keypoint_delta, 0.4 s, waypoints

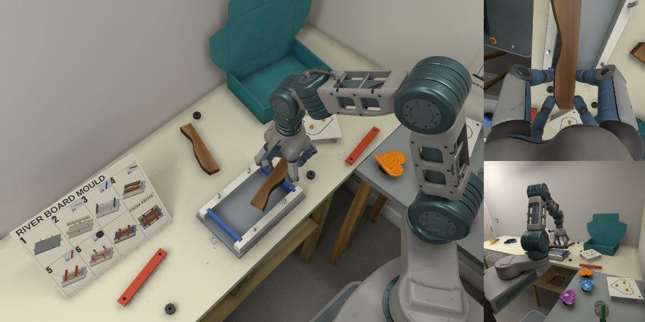R 104 932 611, 3 100 1, -22 0 98, 56, tips 0 -37 156, 38 0 157, 0 38 157, -38 0 157. Base. Camera 1049, -1 83 56, 100 1 0

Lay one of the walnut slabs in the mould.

R446528481487500511515501484t500512496i480498493m497479492r522498491 B500500500
